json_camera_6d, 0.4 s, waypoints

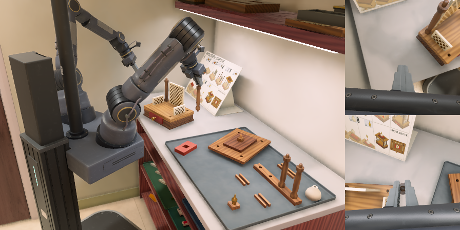R 130 -157 1472, 36 59 72, 75 28 -60, 10. L -190 -237 1729, 49 78 38, -4 46 -89, 0. Base. Camera 707, 1 -91 -42
{"right": {"position": [0.130, -0.157, 1.472], "rotation": [0.560, -0.755, 0.341, 0.747, 0.282, -0.602], "gripper": 0.010}, "left": {"position": [-0.190, -0.237, 1.729], "rotation": [0.868, -0.424, -0.258, -0.038, 0.462, -0.886], "gripper": 0.000}, "base": [0.000, 0.000, 0.000]}

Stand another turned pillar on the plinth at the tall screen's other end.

{"right": {"position": [0.082, -0.169, 1.514], "rotation": [0.455, -0.785, 0.421, 0.845, 0.231, -0.483], "gripper": 0.000}, "left": {"position": [-0.191, -0.236, 1.729], "rotation": [0.868, -0.424, -0.258, -0.039, 0.461, -0.886], "gripper": 0.000}, "base": [0.000, 0.000, 0.000]}
